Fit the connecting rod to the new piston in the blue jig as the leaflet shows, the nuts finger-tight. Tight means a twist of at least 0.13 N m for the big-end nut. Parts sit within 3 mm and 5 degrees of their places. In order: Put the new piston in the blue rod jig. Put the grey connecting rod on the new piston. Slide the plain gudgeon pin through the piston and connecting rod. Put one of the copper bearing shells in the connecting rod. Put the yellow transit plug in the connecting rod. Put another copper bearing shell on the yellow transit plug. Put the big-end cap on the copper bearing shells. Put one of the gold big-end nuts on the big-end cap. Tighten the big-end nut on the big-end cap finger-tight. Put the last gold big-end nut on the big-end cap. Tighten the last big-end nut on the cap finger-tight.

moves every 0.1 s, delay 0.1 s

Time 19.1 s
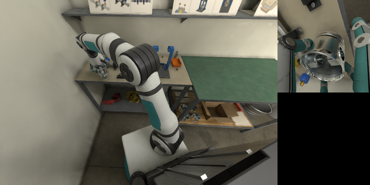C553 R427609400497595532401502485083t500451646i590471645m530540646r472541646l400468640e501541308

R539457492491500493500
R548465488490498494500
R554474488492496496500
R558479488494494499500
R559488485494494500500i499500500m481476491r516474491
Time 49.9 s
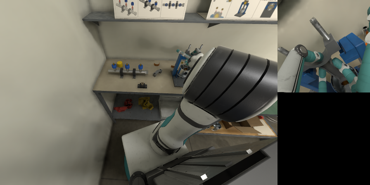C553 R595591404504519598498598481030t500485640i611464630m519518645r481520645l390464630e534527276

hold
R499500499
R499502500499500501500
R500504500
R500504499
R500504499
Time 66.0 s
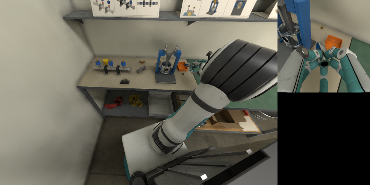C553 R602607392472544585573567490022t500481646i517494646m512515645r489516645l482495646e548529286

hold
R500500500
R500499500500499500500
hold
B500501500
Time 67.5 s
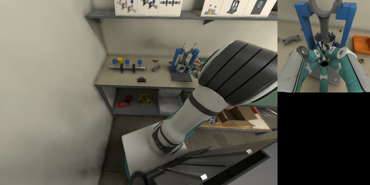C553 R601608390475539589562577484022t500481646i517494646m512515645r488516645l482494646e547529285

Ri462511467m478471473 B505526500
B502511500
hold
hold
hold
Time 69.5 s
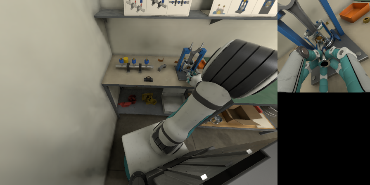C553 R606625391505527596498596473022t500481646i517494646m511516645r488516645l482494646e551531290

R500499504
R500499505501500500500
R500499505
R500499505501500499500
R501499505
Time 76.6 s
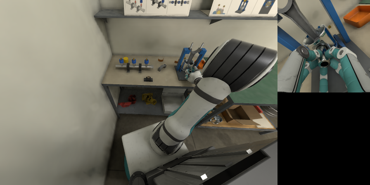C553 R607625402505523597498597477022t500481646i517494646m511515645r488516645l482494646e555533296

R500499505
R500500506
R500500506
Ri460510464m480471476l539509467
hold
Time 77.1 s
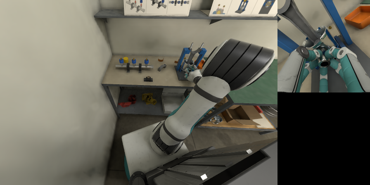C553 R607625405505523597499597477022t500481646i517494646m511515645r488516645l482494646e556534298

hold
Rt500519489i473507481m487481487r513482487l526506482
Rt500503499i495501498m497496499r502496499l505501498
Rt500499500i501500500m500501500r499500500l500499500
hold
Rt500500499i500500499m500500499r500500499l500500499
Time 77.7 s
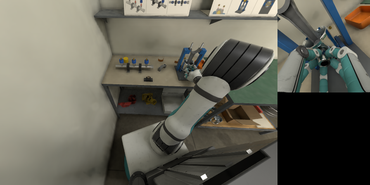C553 R607625405505523597499597477027t500479647i520493647m513517646r487517646l480493646e556534298

Rt500500499m500500499r500500499l500500499
Rt500497499i503499499m502503499r498503499l497499499
Rt500494500i507498500m504506500r496506500l494498500
Rt500494500i508498500l493498500
Ri505499501m502503501r498503501l496499501
Rr500501501
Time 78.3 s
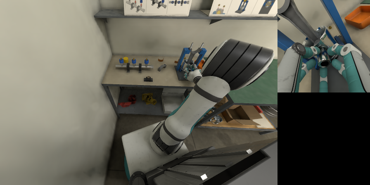C553 R607625405505523597499597477040t500472646i527492646m517522646r483523646l474491646e556534298

hold
Ri499500500
hold
Rt500500501
R500499497
R499499489
R499499482
R499499479
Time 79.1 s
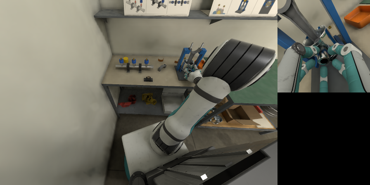C553 R607625401505523597498597477040t500472647i526491647m517523647r484523647l473491646e555533295

R499500482497500500500
R499503490490500501500
R499504496485499501500
R499505499483499501500
R500505499483500500500
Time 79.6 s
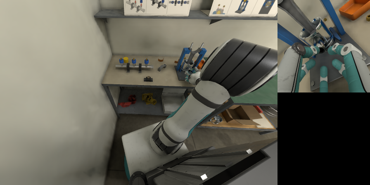C553 R606627396504537593498593463040t500472647i526491647m517523647r484523647l473491646e551531291

R500505499483500500500
R501503499485500500500
R501501499
hold
hold
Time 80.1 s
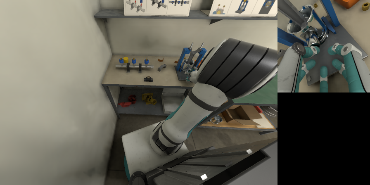C553 R607629395504557582497582443040t500472647i526491647m517523647r484523647l473491646e547530289

Rt500502500i499500500m499499500r500499500l501500500
R500499502t500505500i496501500m497497500r503496500l504501500
R500499504t500506500i495502500m497496500
R500500505499499501500m497496500r503496500l505501500
R500500505t500505498i494502498m497495498r503495498l506502498
R500500506500500500500t500501500i499500500m499499500r501499500l502501500
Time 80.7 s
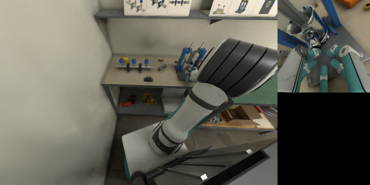C553 R607629398503558581497581442028t500478647i521493646m513518646r487518646l479493646e548530290

R500500506
R500499505t500498501
R500499505
R500499506t500498500
R500499506
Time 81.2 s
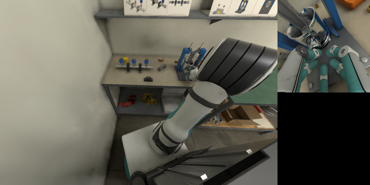C553 R607629401503558582497582442027t500479646i521493647m513518647r487518647l479493647e549531292

R500500505
R500500505t500498501
R500499506
R500499506
R500499505
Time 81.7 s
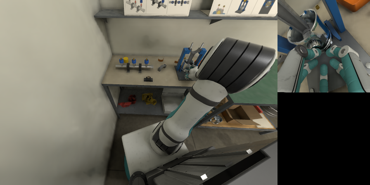C553 R607629404503558582497582442029t500477647i521493647m513518647r487518647l479493647e550531293

R500500505
R500499505
R500499506
R500499506t500500501
R500500505t500501500
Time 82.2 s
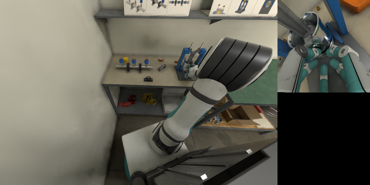C553 R607629407503558582497582442029t500477647i521493647m513518647r487518647l479493647e551532295

R500500505
hold
R500499501t500499500
hold
hold
R499498489t500497501
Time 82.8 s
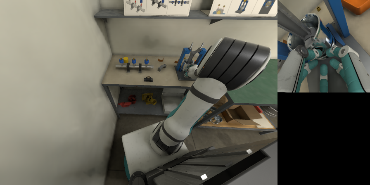C553 R607629408503558582497582442027t500480646i521493647m513518647r487518647l479493647e551532296

R499496478
R499495473t500499500
R498496475t500501500
R499498485
hold
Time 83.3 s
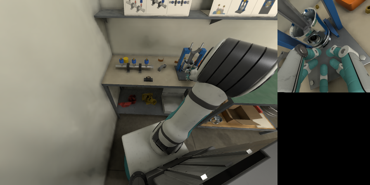C553 R606628397504557582497582443028t500478647i521493647m513518647r487518647l479493647e547530289

R500500500
hold
R496498500500498499500t500498500i501500500m501501500r499501500l498499500
R477492504499488496500t500495500i505499500m503504500r497504500l495498500
R455486509499477493500t500492500i508497500m505507500r495507500l492497500
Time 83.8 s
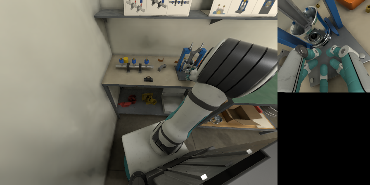C553 R605627398502558582500582442029t500477647i522493647m513518647r487518647l478493646e547530289

R444485514499471490500t500490500i510497500m506509500r494509500l490497500
R443486517499469489500t500489500i511496500m507509500r493509500l489497500
R444486517500467488500t500489500i511496500m507509500r493509500l489497500
R445487516500466487500t500489500i511496500m507509500r493510500l489496500
R447489514500466487500t500492500i508497500m505507500l492497500
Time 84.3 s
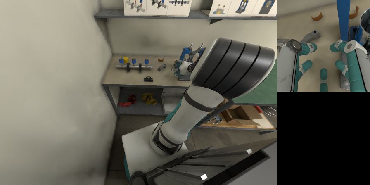C553 R575620405471562573546576454060t500461647i536488647m522531647r478530646l464489646e543529288

R451491513501466487500l495498500
R456492512501466486500
R460493512501466486500i501500500
R465494513501466486500
R471496514501469486500
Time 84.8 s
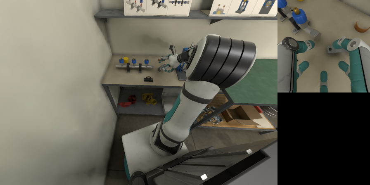C553 R548616412450574545583556501073t500455647i542486647m526536647r474536647l457486646e543531298

R483498509501481491500
hold
hold
hold
B500499500
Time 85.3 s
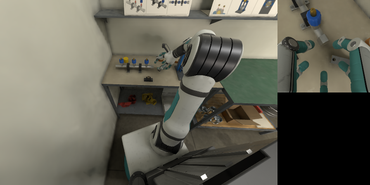C553 R544616414449578537586549516073t500455647i542486647m526536647r474536647l457486646e543532302

B503491500
B506477500
R502500501 B509465500
B510463499
B507473499
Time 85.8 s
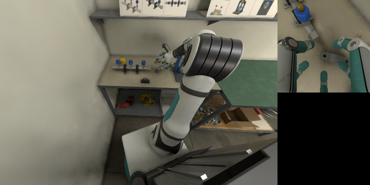C553 R544616415449578537586549515073t500455647i542486647m526536647r474536647l457486646e541532301

hold
hold
hold
hold
hold
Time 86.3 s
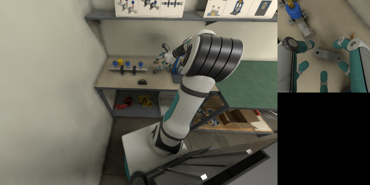C553 R544616415449578537586549516073t500455647i542486647m526536647r474536647l457486646e543532302

hold
hold
R497497508511495494500
R493496518521490488500
R490496524522487484500
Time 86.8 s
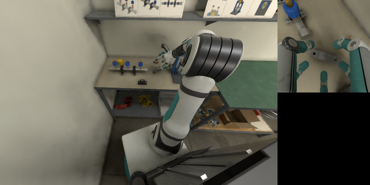C553 R543615417451576542587542525073t500455647i542486647m526536647r474536647l457486646e542532301

R490498528520485482500
R488500532516482480500
R486500535513480480500
R484503537508478481500
R484506537504476481500
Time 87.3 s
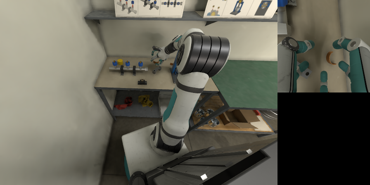C553 R536616437462578550577497564073t500455647i542486647m526536647r474536647l457486646e540535310

R488510535499477481500
R494512531494480481500
R503514524490485481500
R513515517487490480500
R526515509484496479500
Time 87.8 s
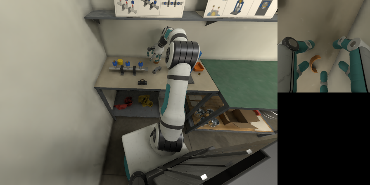C553 R536623451479594527547485587074t500455647i542486647m526536647r474536647l457486646e539550333

R531514504484501480500
R523508501490502487500
hold
hold
hold
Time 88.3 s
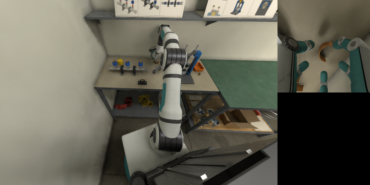C553 R545627452498599512545490589074t500455647i542486647m526536647r474536647l457486646e538560343

Rt500488500m494492500l488496500
Rt500473500m496494502l483495501
Rm494491500l483495501
Rt500483499m493490498l483495499
Rt500488499m492489497l486495499
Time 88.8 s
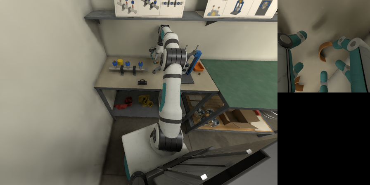C553 R545627452498599512545490589084t500430647i542486647m521528647r474536647l441481648e538560343

Rt500491500m493490497l488496499
Rt500493500m493491497l492497500
Rm493491497l494498500
Rm493491497
Rm493491496
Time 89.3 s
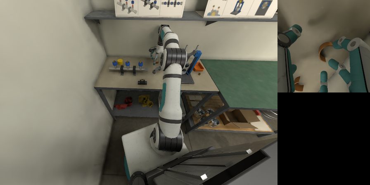C553 R545627452498599512545490589078t500419647i542486647m509512643r474536647l425476647e538560343

Rm493491495
Rm493491495
Rm496494499
Rm494491494
Rm494491492
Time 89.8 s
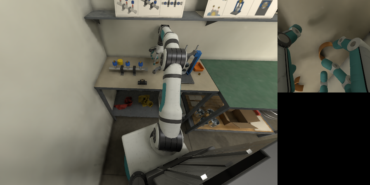C553 R545627452498599512545490589069t500419647i542486647m500501638r474536647l425476647e538560343

Rm494492492
hold
hold
hold
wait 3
R500507500
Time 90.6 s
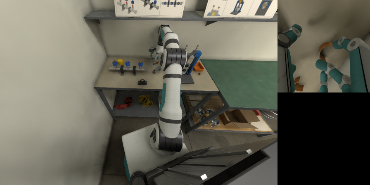C553 R545627452498599512545490589074t500419647i542486647m494493630r474536647l425476647e538560343

R499515501499500500500
R499518501
R500514501
R500507499
R500502499
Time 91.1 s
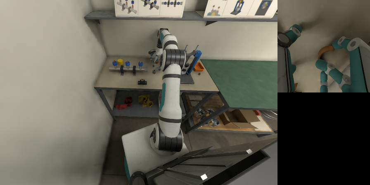C553 R545635452498599511545491589074t500419647i542486647m494493630r474536647l425476647e538562344

hold
hold
Ri491503501r505492501
hold
Ri491503501r505492501
Ri490503499r506491499
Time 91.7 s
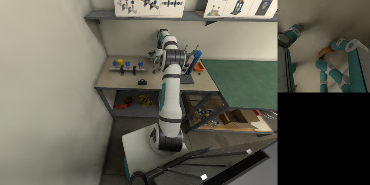C553 R545635452498599511545491589070t500419647i537488648m494493630r477532647l425476647e538562344

Ri490504498r507491498
Ri488505497r508490497
hold
Rr508492497
R500499499r509493497
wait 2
R500492498
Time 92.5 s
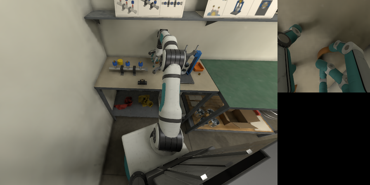C553 R545635452498599511545491589068t500419647i532488648m494493630r478527648l425476647e538562344

R502484497
R507478492501502506500
R511478484501504512500
R509479467500502518500
R501481449499497522500
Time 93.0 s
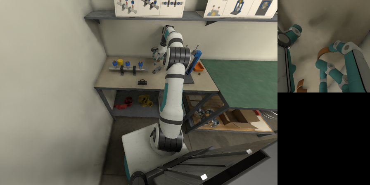C553 R547626447487598512549496587068t500419647i532488648m494493630r478528649l425476647e541558340

R494480441501494523500
R491478440503494521500
R490476441506494519500
R489474442509494519500
R489471443514495520500
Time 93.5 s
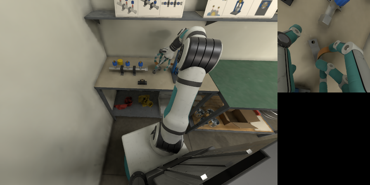C553 R542615418450585516540506592068t500419647i532488648m494493630r478528649l425476647e545539316

R490469446519497520500
R493465453524500519500
R496463462529503517500
R503462473532506514500
R510463482533509510500
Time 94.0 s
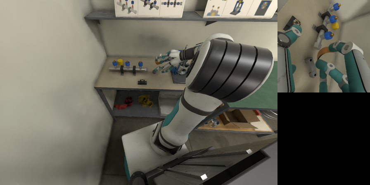C553 R538594394427546550543474586068t500419647i532488648m494493630r478528649l425476647e536528281

R518464491533512507500
R525464496532515504500
R532465499531517501500
R534468500528518499500
R523481501517512499500
